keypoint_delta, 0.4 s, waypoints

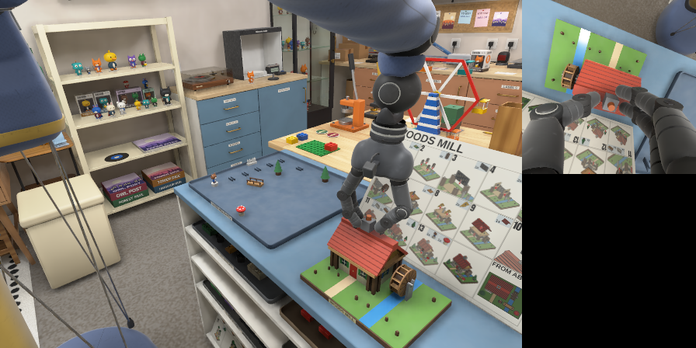R 197 387 570, -9 100 2, -78 -8 62, 26, tips 0 -25 176, 15 19 176, -15 28 179. Camera 544, -3 43 90, 100 7 0

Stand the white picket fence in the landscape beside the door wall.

R500487502504500496496500502t500497501i500507502m500499500
